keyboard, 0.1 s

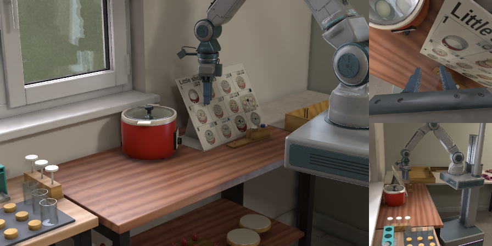R 73 493 1791, 0 100 0, 17 0 99, 39. Base. Camera 1343, 0 31 95, 100 1 0

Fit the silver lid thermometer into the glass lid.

> d20 f10 w7
